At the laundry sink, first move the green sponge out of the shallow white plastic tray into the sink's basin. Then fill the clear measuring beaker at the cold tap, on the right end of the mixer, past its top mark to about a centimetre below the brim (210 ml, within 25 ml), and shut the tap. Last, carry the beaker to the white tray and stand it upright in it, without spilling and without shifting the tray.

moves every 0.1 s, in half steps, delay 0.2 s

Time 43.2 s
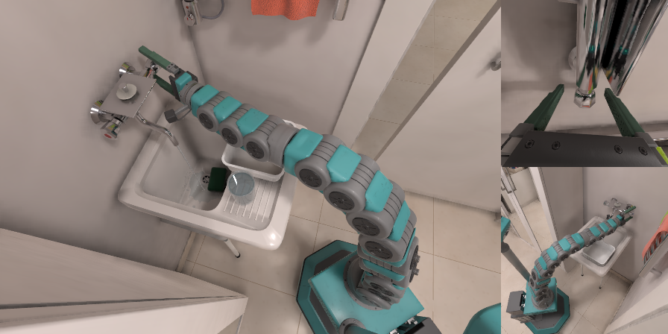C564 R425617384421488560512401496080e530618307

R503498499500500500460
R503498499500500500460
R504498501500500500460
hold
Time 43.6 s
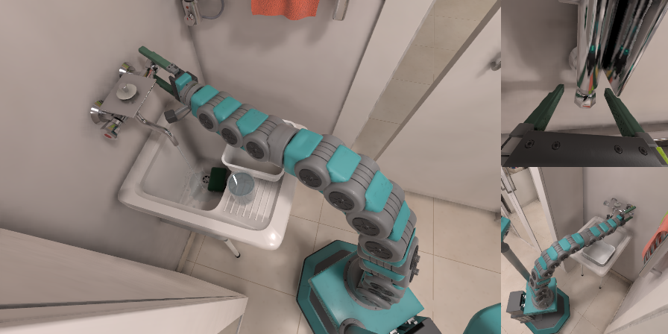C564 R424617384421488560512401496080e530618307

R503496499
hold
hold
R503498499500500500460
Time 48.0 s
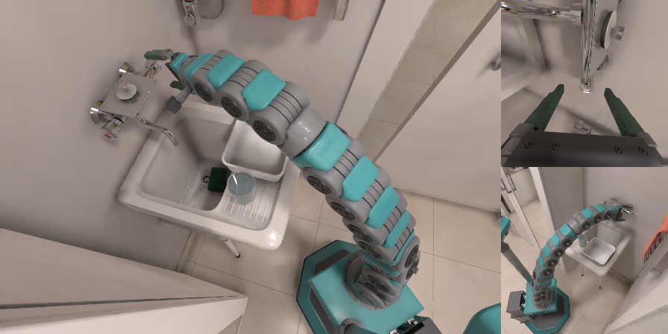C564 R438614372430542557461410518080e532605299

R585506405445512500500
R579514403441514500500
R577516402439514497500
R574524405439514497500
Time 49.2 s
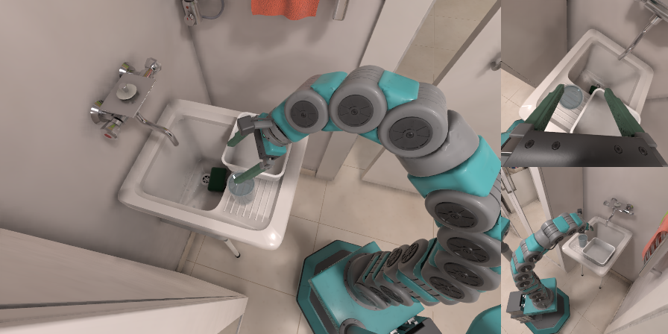C564 R482630315438578500482486597080e573591280

R499540496494502498500e504510508
R498516499
hold
hold
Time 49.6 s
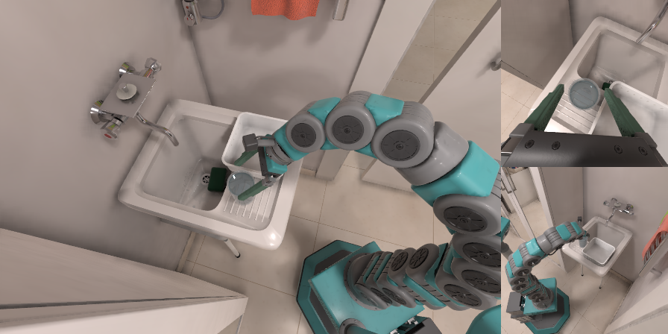C564 R484644309439579493488500599080e577593279

hold
hold
hold
hold
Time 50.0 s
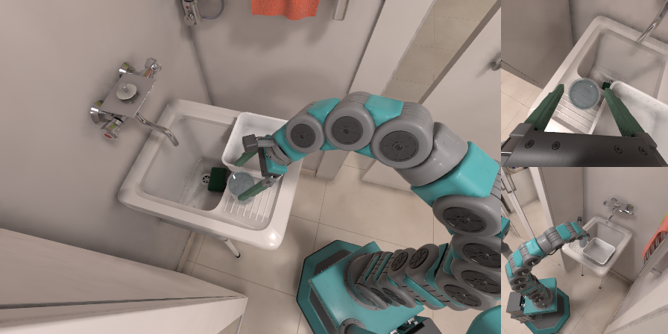C564 R484644309439579493488500599080e576593279

hold
hold
hold
hold
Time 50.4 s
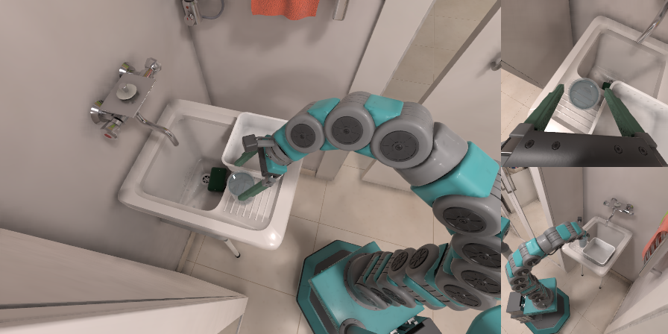C564 R484644309439579493488500599080e576593279

hold
R502510501
R500522500
R498534499
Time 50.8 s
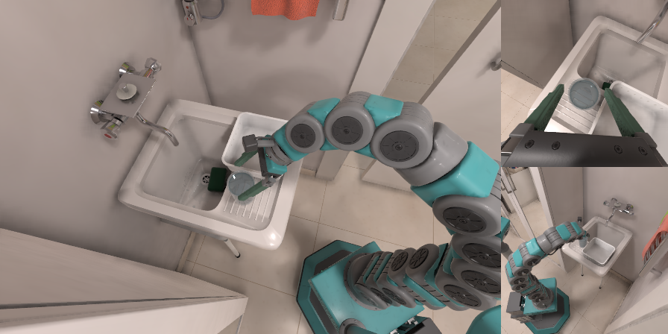C564 R484644309439579493488500599080e576593279

R496540499
R496534501
R498522499
R502512501
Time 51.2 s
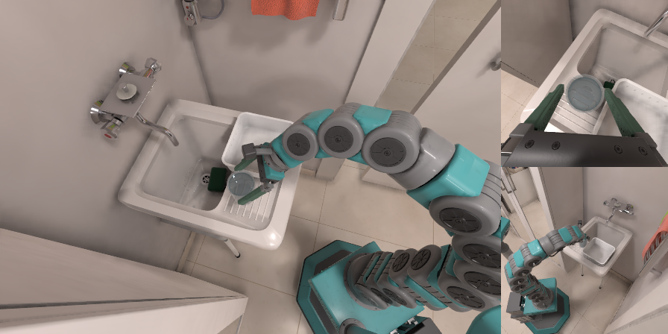C564 R483652309439579493488500599080e576595279

hold
R502498501
hold
hold
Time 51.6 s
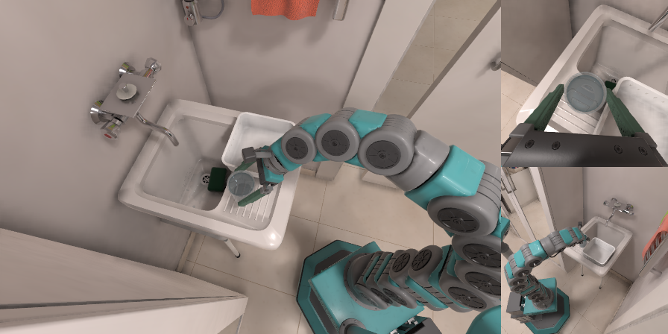C564 R483654309439579493488500599080e576596280

R502498501500500500497
hold
hold
hold
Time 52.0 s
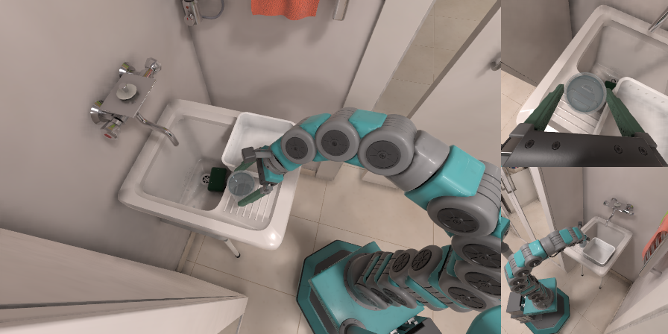C564 R483654309439579493488500599080e576596279

R502500501500500500497
hold
R502498501500500500497
hold
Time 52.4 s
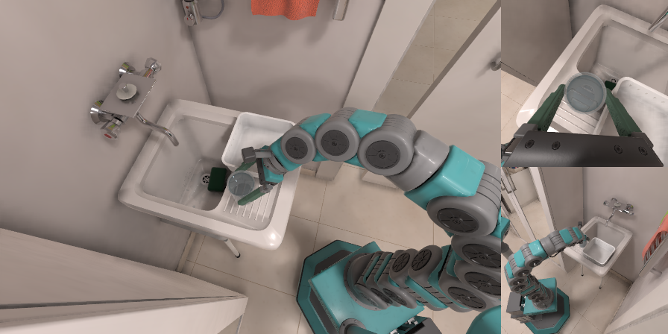C564 R483654309439579493488500599074e576596279

R502498501500500500497
hold
hold
hold
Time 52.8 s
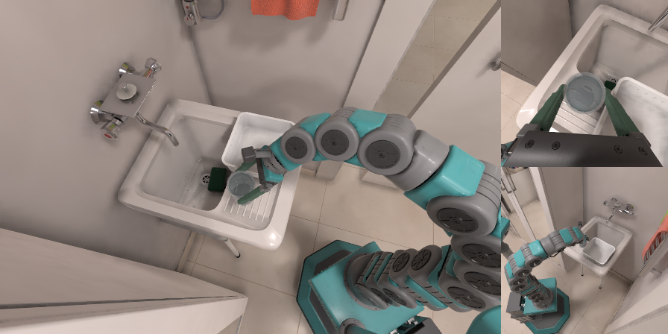C564 R483654309439579493488500599070e576596280

hold
R500488500
R500474500
R503456499
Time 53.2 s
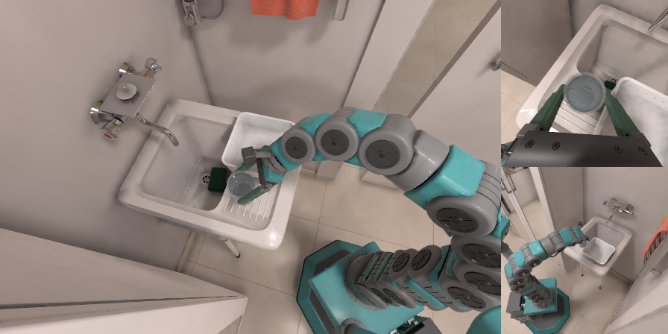C564 R483654309439579493488500599070e576596280

R504440499
R503426503
R504424506499502502500
R505426515499504502500
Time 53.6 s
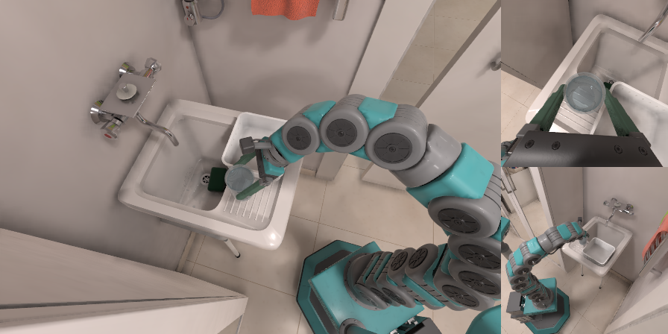C564 R483645309439579493488500599070e575594279

R508436524499506502500
R513448536499508502500
R518458545499510502500
R522478559500516500500
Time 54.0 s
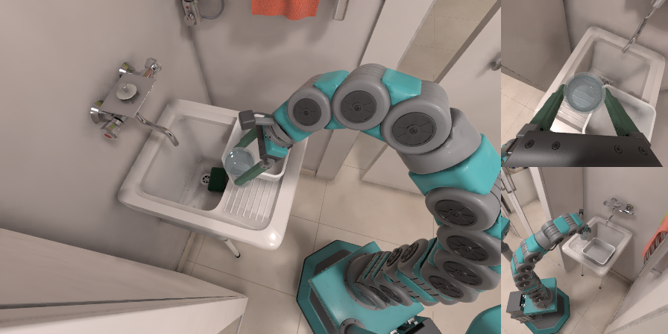C564 R484629313439579495492500600070e573590280

R524492570500518500500
R528508578500520500500
R529520578502520501500
R528534570502518501500
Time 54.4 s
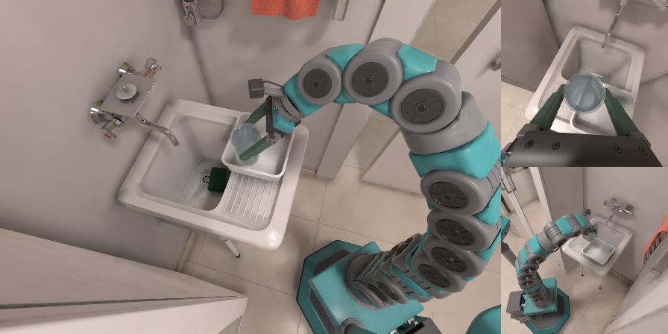C564 R489625327439579502504500600070e573590286

R523544555500518500500
R517552542502516501500
R514558526502514501500e514514496
R509560512
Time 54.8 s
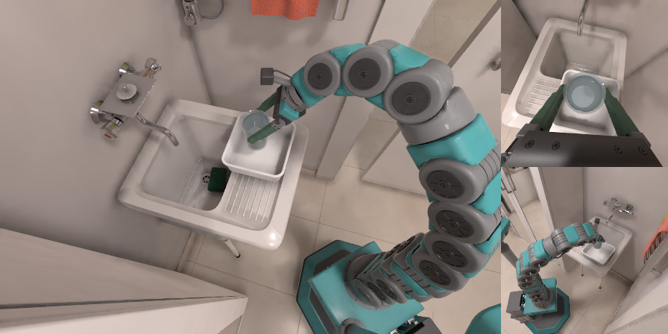C564 R494634341440579511518500598070e575592290

R503560503500504500500
R503548499
R503534497
R505522498
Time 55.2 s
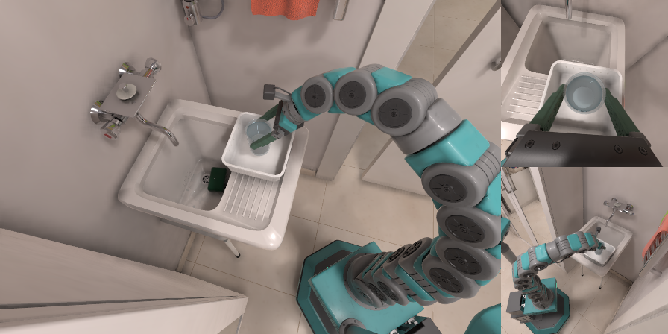C564 R495648344440579514523500597070e577595289

R504516499
R503508499
hold
R503498499
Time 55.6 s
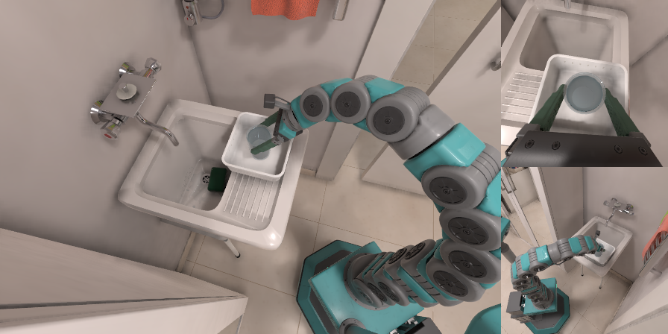C564 R495653344440579514523500597070e578597289

hold
hold
hold
hold
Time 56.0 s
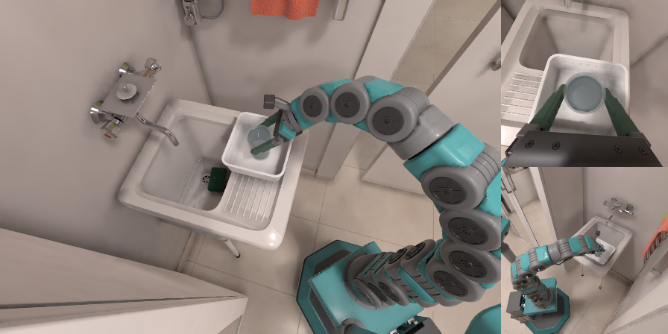C564 R495653344440579514523500597070e578597289

hold
hold
R503500499500500500510
hold
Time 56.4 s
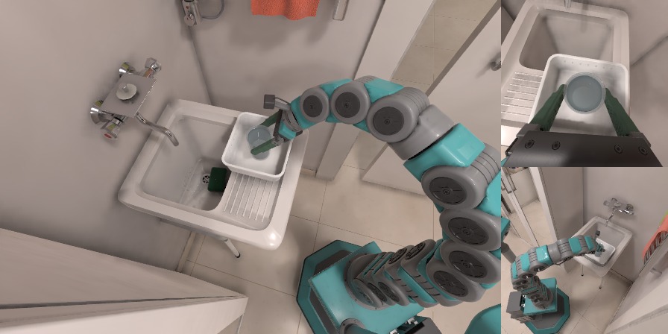C564 R495653344440579514523500597070e578597289

hold
hold
R502498501
hold
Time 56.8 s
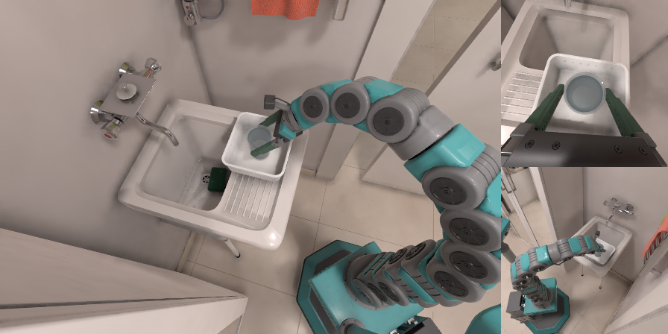C564 R495653344440579515523500597080e578597289

R502496501
R504484499
R507466498
R511444498
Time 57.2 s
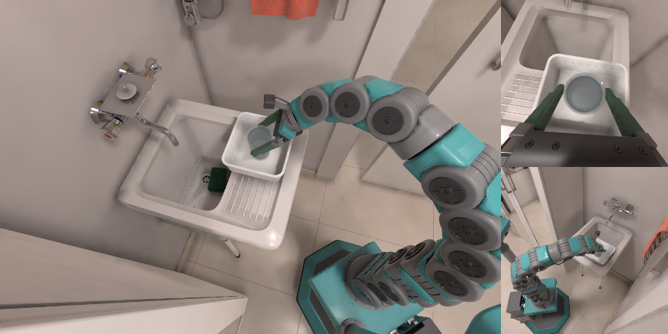C564 R495653344440579514523500597080e578597289

R518424498501500503500
R530410494502500511500
R537408492503500520500
R539412491505500523500
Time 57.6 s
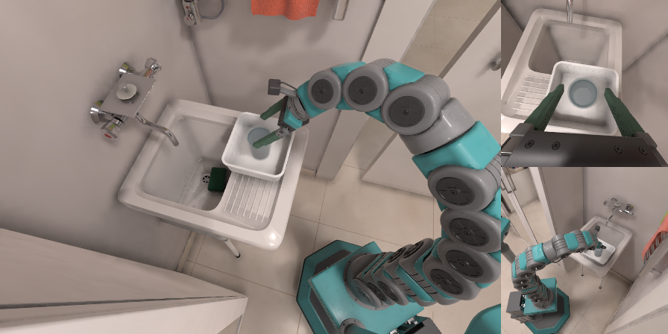C564 R498639344439578515523499597080e579594288

R532426492505500521500
R523446495503500516500
R516466497503500510500
R509484499
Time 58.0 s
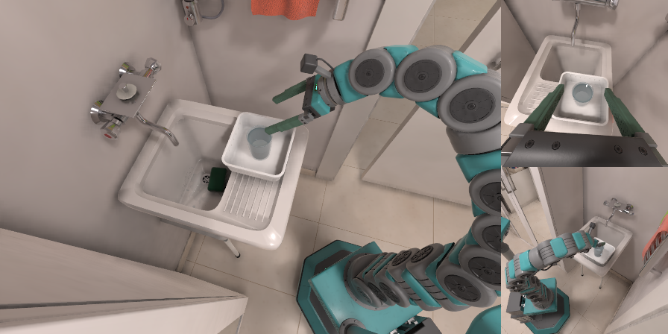C564 R505623342429568517523500597080e591592284

R504494499
hold
hold
hold
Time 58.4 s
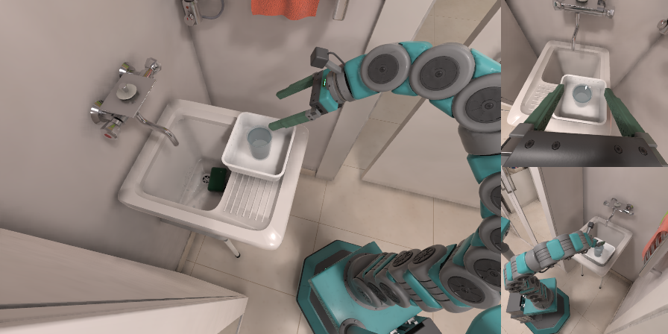C564 R507618341426565518523499597080e594592283

hold
hold
hold
hold
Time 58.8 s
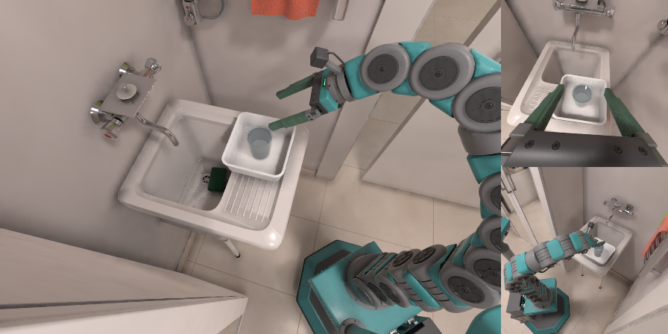C564 R507618341426565518523499597080e594592283

hold
hold
hold
hold
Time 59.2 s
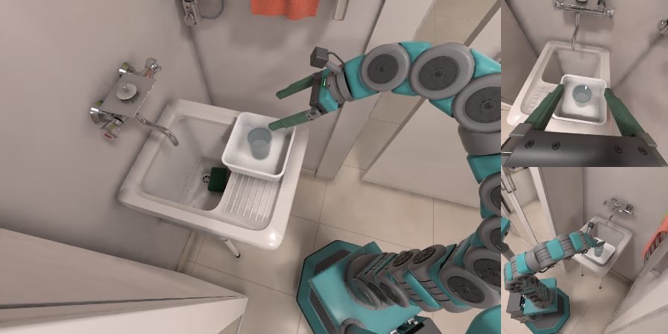C564 R507618341426565518523499597080e594592283

hold
hold
hold
hold
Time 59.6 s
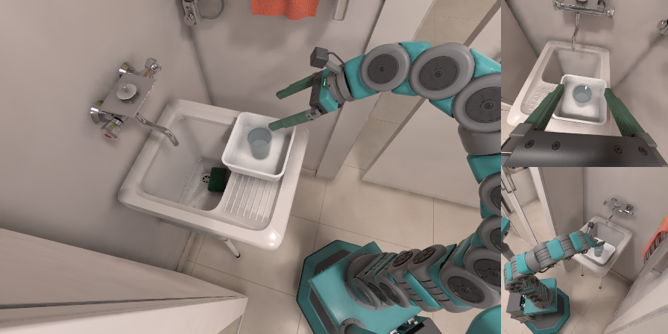C564 R507618341426565518523499597080e594592283

hold
hold
hold
hold
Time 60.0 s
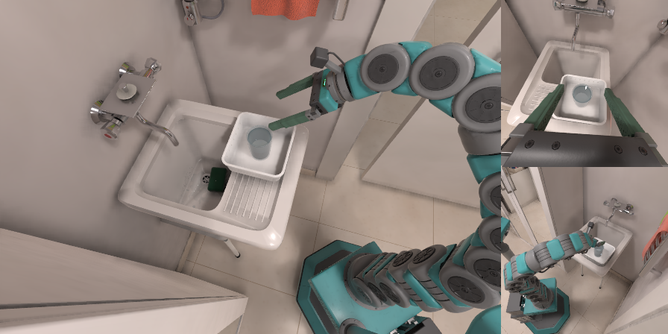C564 R507618341426565518523499597080e594592283

done
